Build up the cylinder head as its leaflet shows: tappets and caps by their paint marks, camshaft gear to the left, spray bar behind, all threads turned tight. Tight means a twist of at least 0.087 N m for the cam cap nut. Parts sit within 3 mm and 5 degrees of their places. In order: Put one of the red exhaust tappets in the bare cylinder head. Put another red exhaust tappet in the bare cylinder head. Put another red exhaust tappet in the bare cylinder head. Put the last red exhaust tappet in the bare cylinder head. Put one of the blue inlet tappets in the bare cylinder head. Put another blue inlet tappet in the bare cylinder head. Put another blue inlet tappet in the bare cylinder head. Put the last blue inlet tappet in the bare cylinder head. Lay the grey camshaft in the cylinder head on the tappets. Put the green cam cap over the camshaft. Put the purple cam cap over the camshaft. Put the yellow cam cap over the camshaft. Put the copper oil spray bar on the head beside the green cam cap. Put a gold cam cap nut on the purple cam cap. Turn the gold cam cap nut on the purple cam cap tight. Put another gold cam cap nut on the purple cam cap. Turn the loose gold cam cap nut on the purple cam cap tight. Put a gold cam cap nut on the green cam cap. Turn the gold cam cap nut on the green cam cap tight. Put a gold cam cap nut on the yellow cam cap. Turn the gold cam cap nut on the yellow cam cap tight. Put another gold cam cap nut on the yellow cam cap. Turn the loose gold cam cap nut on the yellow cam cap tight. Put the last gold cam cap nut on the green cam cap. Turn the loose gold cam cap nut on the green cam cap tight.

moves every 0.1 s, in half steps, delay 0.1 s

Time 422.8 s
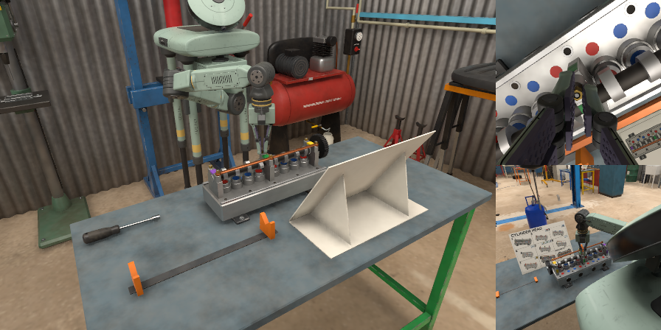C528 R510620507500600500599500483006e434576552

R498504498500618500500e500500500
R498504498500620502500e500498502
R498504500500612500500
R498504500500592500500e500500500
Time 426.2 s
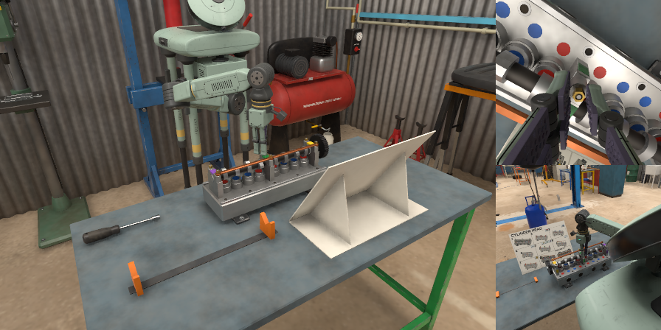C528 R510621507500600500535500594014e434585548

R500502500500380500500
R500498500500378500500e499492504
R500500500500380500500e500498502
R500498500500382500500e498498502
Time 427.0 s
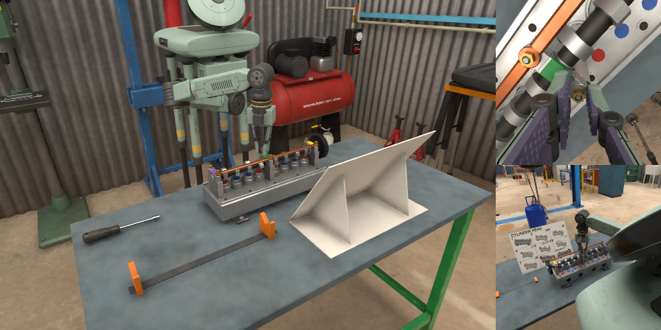C528 R510621507500600500402500522014e434585548

R498498500500400500500
R498502498500426500500e499516494
R500500498500460500500
hold
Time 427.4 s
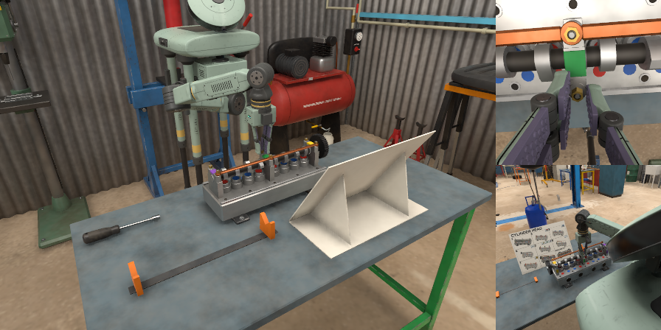C528 R510621507500600500412500452014e434587547

R500500500500498500500
hold
R500500500500500500492
hold
hold
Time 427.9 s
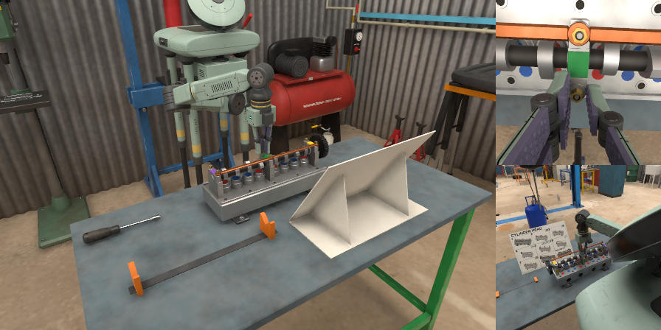C528 R510621507500600500415500447014e434587547

hold
hold
hold
R500500500500506500500
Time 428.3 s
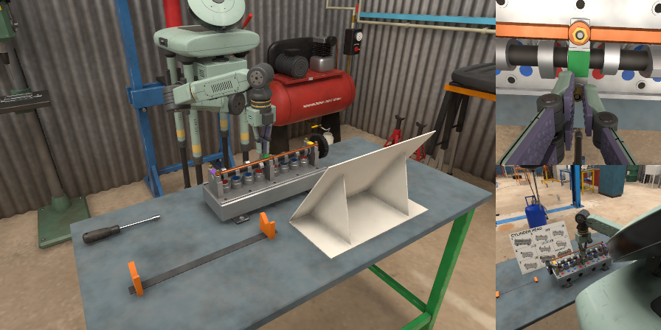C528 R510621507500600500415500447007e434587547

R500498500500532500500
R500498500500562500500
R500498500498590500500
R500498500498608500500
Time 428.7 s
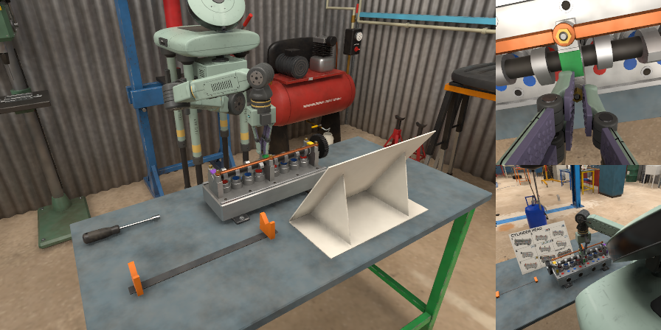C528 R509621507500600500403500474007e433586548

R500498500500618500500
R500498500500618500500
R500498500500620500500
R500498500500618500500e501482508
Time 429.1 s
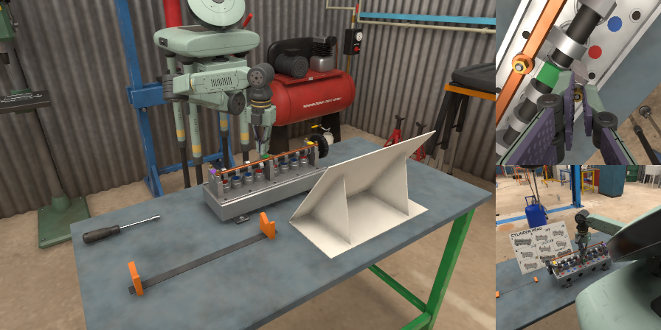C528 R510621507500600500416500554007e433579551

R502498500500620500500e501492504
R502498500498618500500e500500500
R502498500498620500500e500496502
R502498500498618500500e500500500
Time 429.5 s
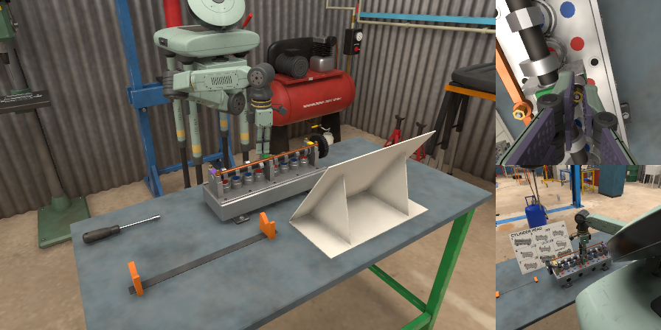C528 R510621507500600500487500599007e434576552

R502498500500620500500e500496502
R502498498500618500500e500502500
R500498498498618500500e500496502
R500498498498618500500e500500500
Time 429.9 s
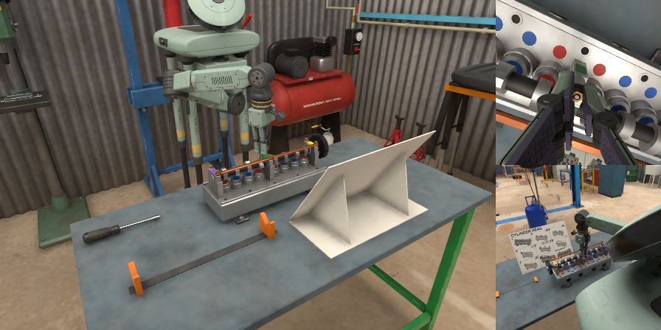C528 R510621507500600501567500574007e434576552

R500498498498618500500e500496502
R500498498500618500500e500500500
R500498498500620500500e500504498
R500498498498620500500e500502498
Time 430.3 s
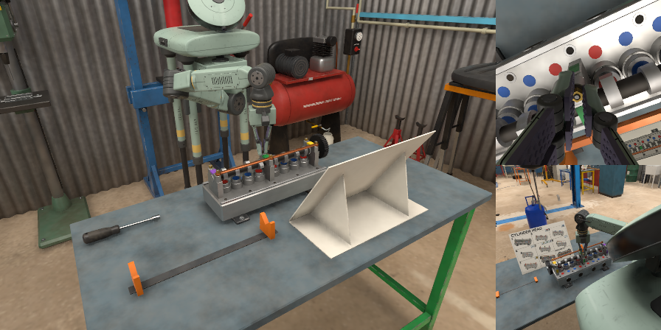C528 R510621507500600501600500499007e434576552

R500498498498620500500e500502500
R500498498500618500500e500498502
R500498498500618500500e500500500
R498498500500616500500e500498500
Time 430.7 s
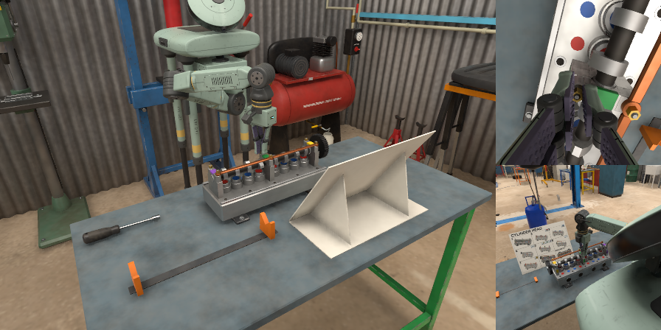C528 R510621507500600500564500423007e434576552

R498498500500598500500
R500498500500574500500
R500498500498542500500
R500498500500514500500
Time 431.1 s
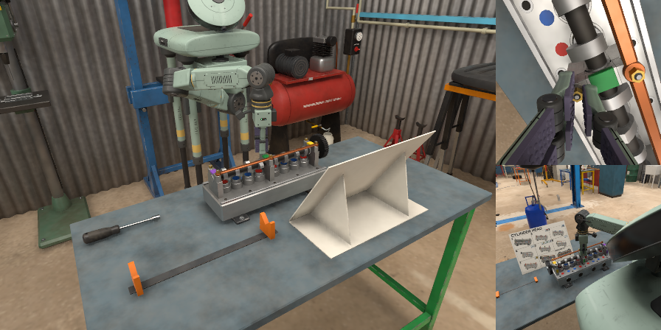C528 R510621507500600500506500400007e434574553

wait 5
R500496500
hold
hold
R500496500500500500508
hold
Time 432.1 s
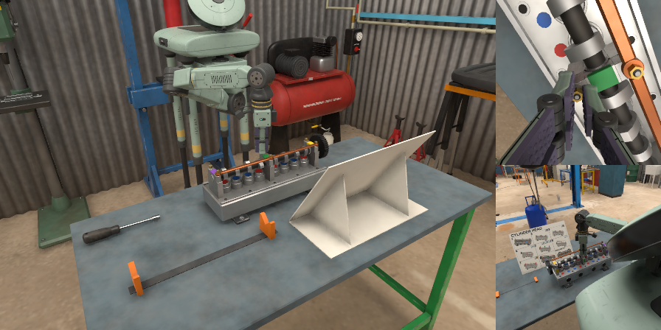C528 R510621507500600500504500400007e434573554

hold
hold
R500500500500494500500
R500500502500468500500
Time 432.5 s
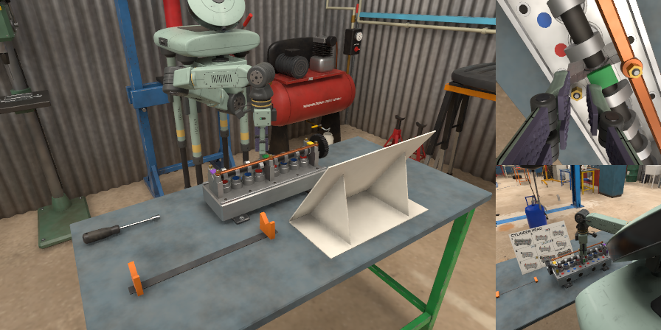C528 R510620507500600500504500400015e434573554

R500498502500438500500
R500498502500410500500e497536482
R500500500500392500500
R500502500500384500500
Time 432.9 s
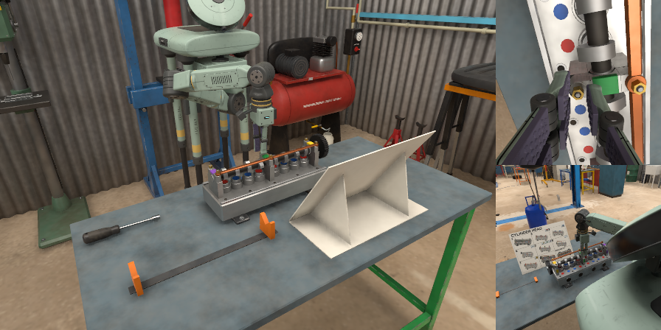C528 R510620507500600500543500410015e434577552

R500500500500382500500
R500500500500382502500
R500500500500380500500e503506495
R500502500500382500500
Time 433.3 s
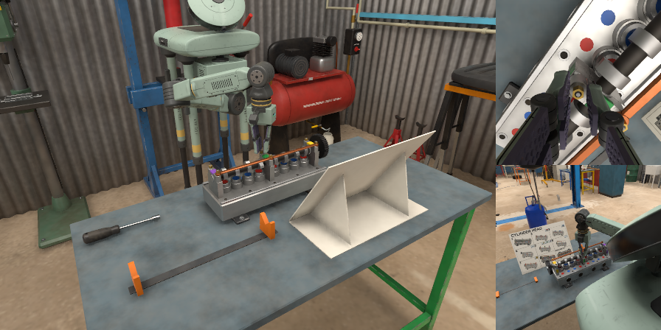C528 R510620507500600500596500472015e434585548

R498500500500384500500e497494505
R500500500500382500500
R500498500500382500500e500494502
R502500500500380500500e500498500
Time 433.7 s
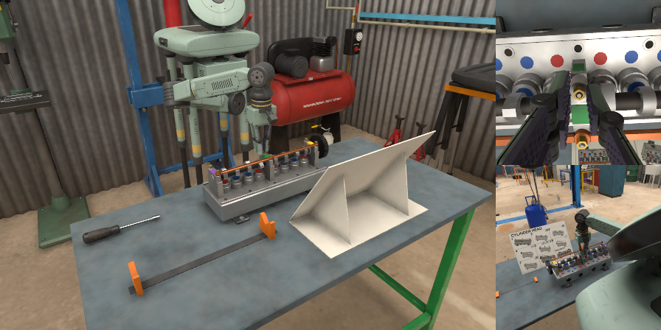C528 R510620507500600500584500554015e434585548

R500500500500380500500e500496502
R500500500500380500500e498498502
R500500500500382500500
R500500500500378500500e502496500
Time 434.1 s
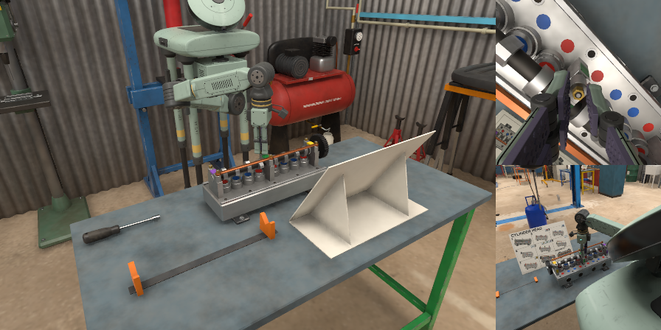C528 R510620507500600500515500599015e434584548

R500502500500380500500
R498498500500380500500e499490504
R500500500500380500500e502498500
R500500500500378502500e502494502
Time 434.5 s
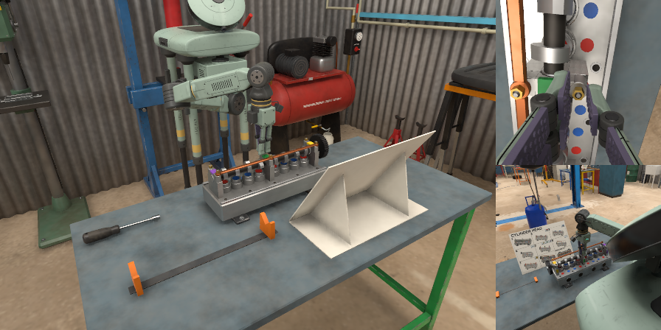C528 R510620507500600500435500576015e434585548

R500502500500380502500e504502497
R500500500500380500500e502502498
R500500500500386500500e498496502
R500500500500400500500
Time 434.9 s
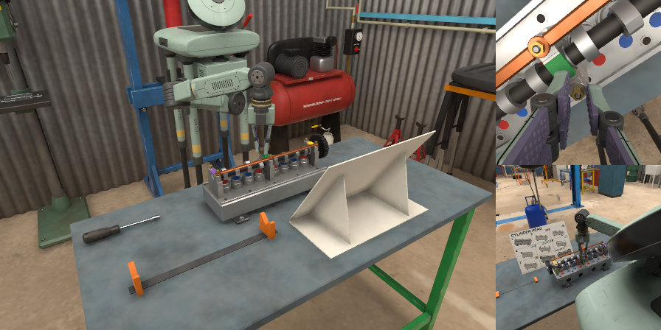C528 R510620507500600500400500500015e434585548

R498498498500424500500
R500500498500460500500
hold
R500500502500498500500
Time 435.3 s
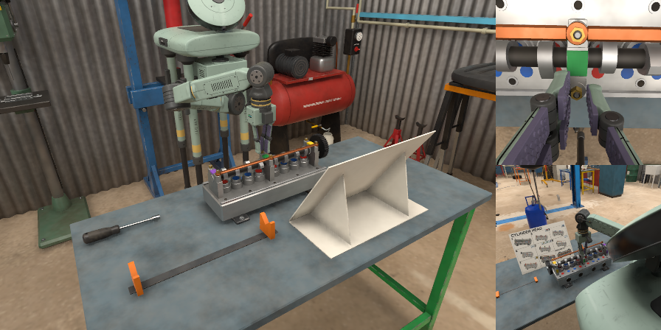C528 R510620507500600500415500448015e434586548

hold
hold
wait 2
R500502498
hold
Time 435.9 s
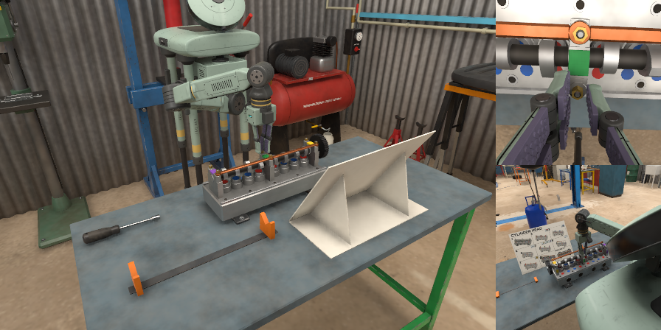C528 R510620507500600500415500447015e434586548

R500502500
hold
hold
R500500500500500500485
hold
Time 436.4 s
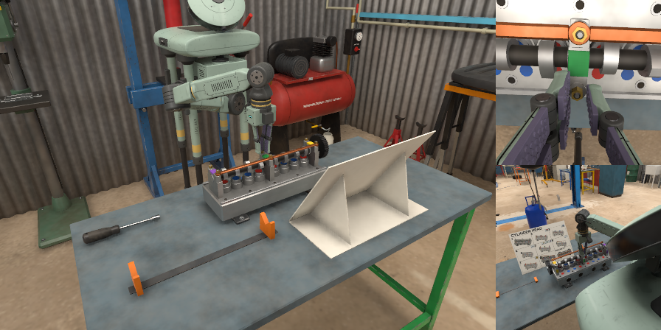C528 R510620507500600500415500447015e434587548

hold
hold
hold
hold
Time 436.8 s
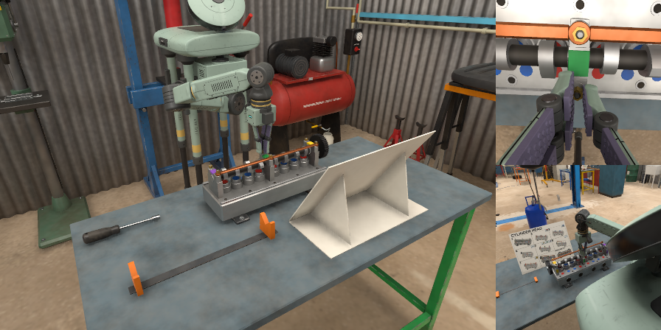C528 R510620507500600500415500447007e434587548

hold
hold
hold
R500500500500518500500
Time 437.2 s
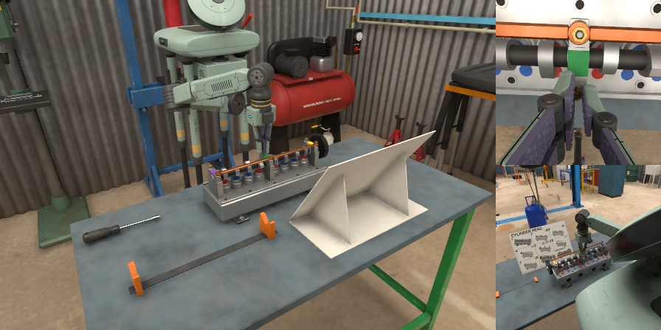C528 R510620507500600500415500447006e434587548

R500502500500544500500
R500502500500574500500e498472513
R500502500500596500500
R500502500500608500500
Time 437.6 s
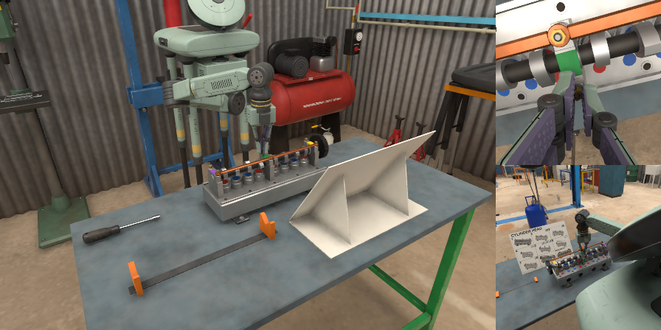C528 R509620507500600500402500482006e433584549

R500502500500614500500
R500502500500614500500
R500502500500618500500e501486506
R502502500500618500500
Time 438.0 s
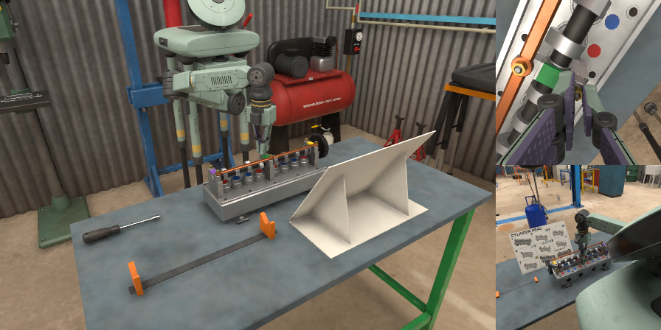C528 R510620507500600500420500559006e433577552

R502502498500616500500e500500500
R502502498498616500500e500496502
R502502498498616500500e500506498
R502502498498616500500e500498502
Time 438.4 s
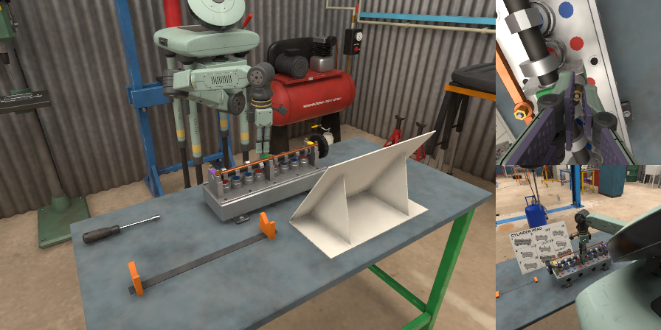C528 R510621507500600500490500600006e434575553

R500502498498614500500e500506498
R500502498498614500500
R500502498500614500500e500504498
R500502498500614500500e500500498
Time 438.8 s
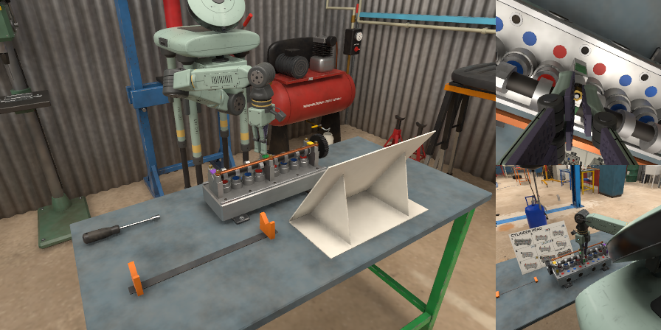C528 R510621507500600500567500574006e434575553

R500502498500614500500e499508496
R500502498498616500500e500498500
R500502498498614500500e500506498
R500502498500604500500e500500500
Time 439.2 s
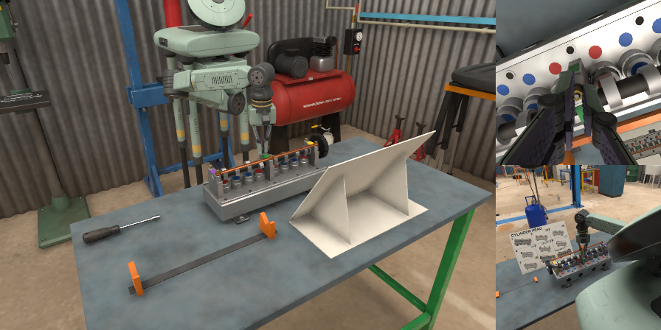C528 R510621507500600500600500501006e434576553

R498502498500586500500e502498500
R498500498500568500500e499508496
R498500498500556500500
R498500498500550500500e502498500
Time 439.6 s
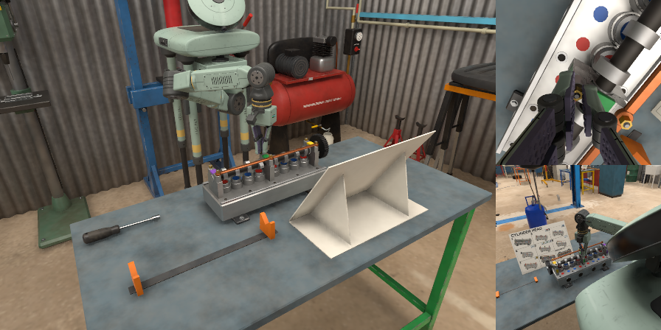C528 R510621507500600500584500446006e434576552

R500500498500544500500
R500500498500536502500
R498500498500528502500
R498500498500518500500
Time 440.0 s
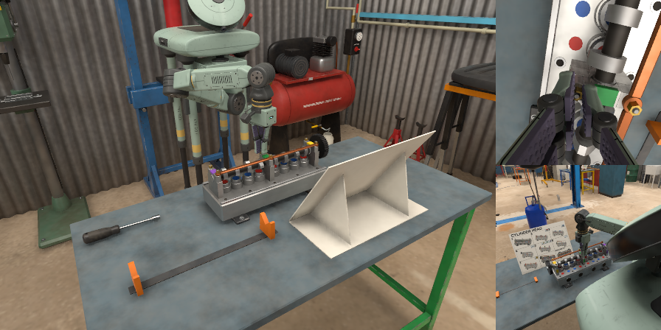C528 R510621507500600500565500424006e434575553

hold
hold
R500500498498502500510
R500500498498500500509
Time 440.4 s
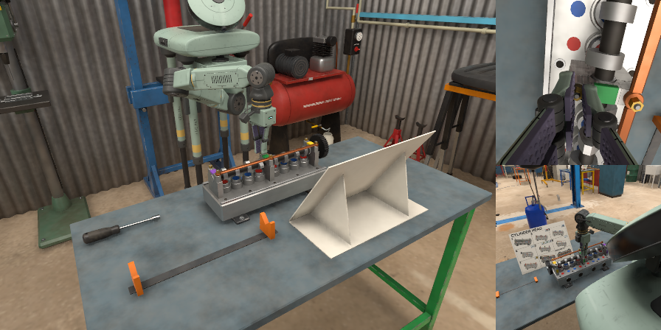C528 R510621507500600500561500420006e434574553

hold
hold
R500500502
hold
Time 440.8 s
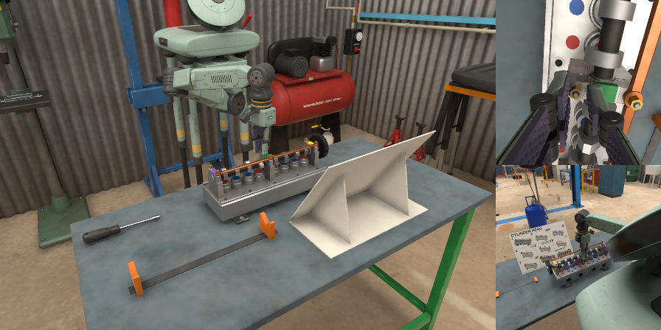C528 R510621506500600500561500420015e434574553

hold
R500498500
R500486500
R498472500500500500509e505504495
R491452504e502498500
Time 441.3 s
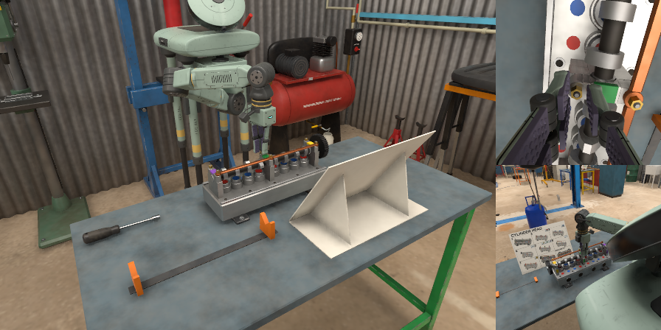C528 R510620507500600500561500420015e434574554

R479440508502500500520
R452430517
R426432526500500502516e458490536
R408440531e444510537
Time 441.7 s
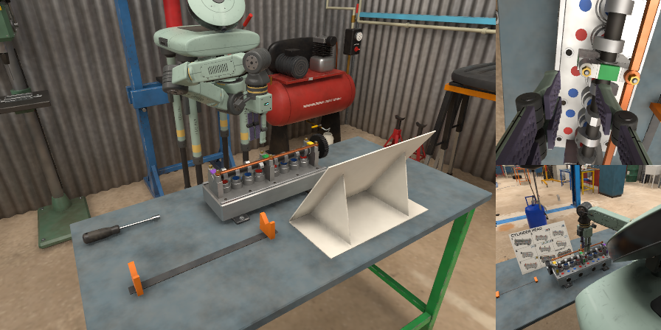C528 R505608509500600500561500421036e432571556

R402450533500500500515e441526531
R400458533e440524538
R406468532502500502520e447512544
R418488528502500502500e454508545
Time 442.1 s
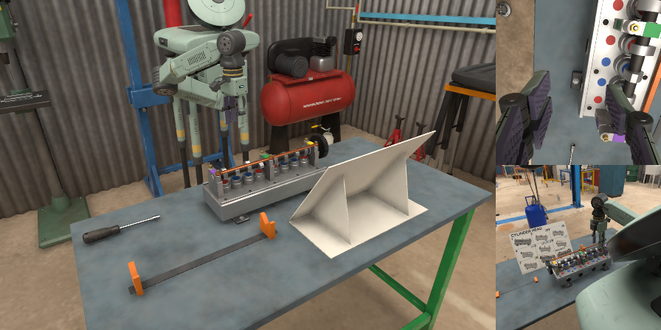C528 R486597515500600499561499420054e420575564

R439510522502500502509e461510540
R465524511
R485528505e485504517
R498520500e494496511
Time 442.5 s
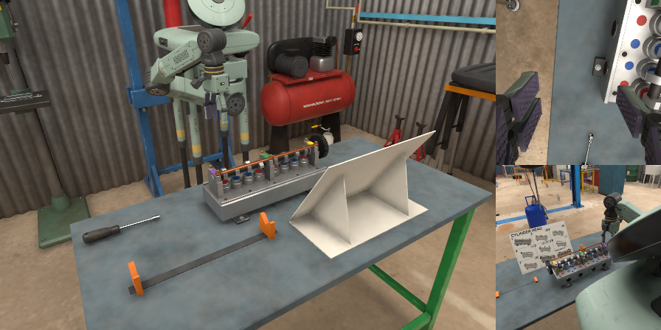C528 R472597520500600500561500420070e412577572

hold
hold
hold
hold
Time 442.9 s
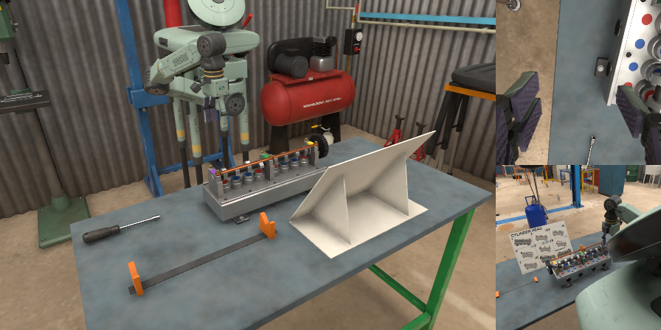C528 R472599520500600500560500420070e411576574

hold
hold
hold
hold
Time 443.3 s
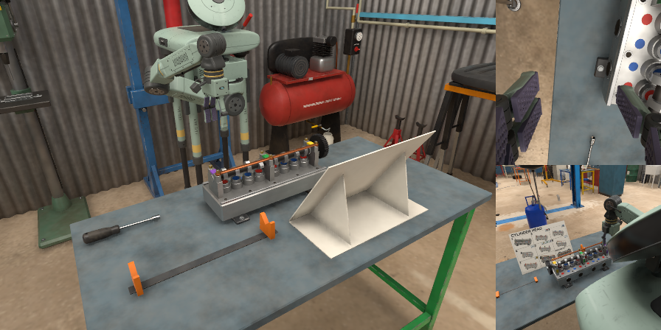C528 R472599520500600500561500420070e411576574

hold
hold
hold
hold
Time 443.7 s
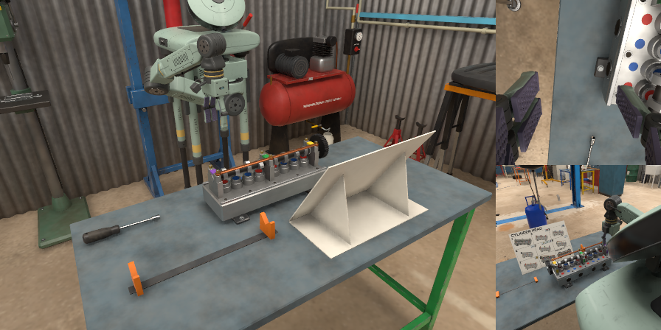C528 R472599520500600500561500420070e411576574

done
